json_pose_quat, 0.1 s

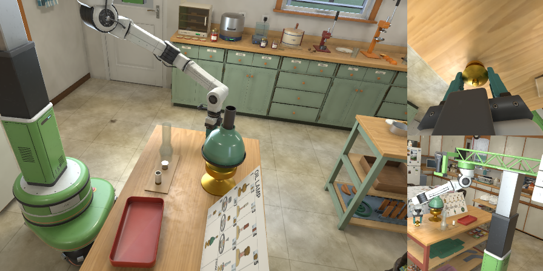R 827 64 59, 0 0 -100, -40 -91 0, 56. Base. Camera 783 -1097 840, 0 83 -56, 99 6 9
{"arm": {"position": [0.827, 0.064, 0.059], "rotation": [0.002, 0.978, -0.206, 0.001], "gripper": 0.056}, "base": [0.000, 0.000, 0.000]}

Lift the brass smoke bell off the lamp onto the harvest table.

{"arm": {"position": [0.827, 0.064, 0.053], "rotation": [0.001, 0.978, -0.207, 0.002], "gripper": 0.051}}
